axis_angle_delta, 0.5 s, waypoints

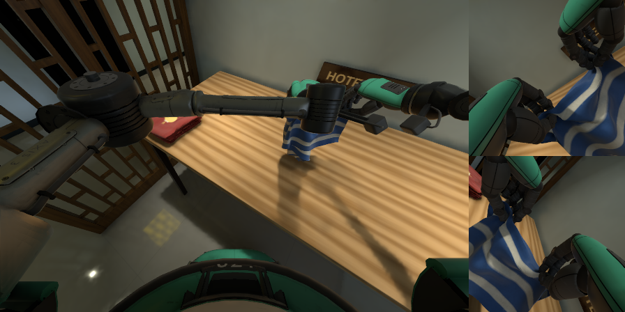R 494 -320 1041, 42 10 -90, 76 50 41, 0, tips 16 45 122, 20 59 126, 5 54 123, -13 51 122, -28 53 110. L 488 -191 1044, 43 -3 -90, -84 34 -42, 0, tips 20 -46 121, 24 -60 126, 4 -55 124, -12 -52 122, -28 -53 109. Base. Head 0 48. Camera 115 0 1327, 60 0 -80, 0 -100 0

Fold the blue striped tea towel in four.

right position: 0.0 -0.1 0.0; thumb: 0.2 2.2 -1.1; index: 0.0 -1.9 -0.8; middle: 0.0 -0.5 -0.2; ring: 0.0 0.0 0.0; little: 0.0 0.0 0.0
left position: 0.0 0.0 0.0; rotation: -0.31 -0.85 0.42 0.1; thumb: -0.1 -2.1 -1.1; index: -0.3 1.9 -0.8; middle: 0.0 0.6 -0.3; ring: 0.0 0.0 0.0; little: 0.0 0.0 0.0
base: 0.0 0.0 0.0
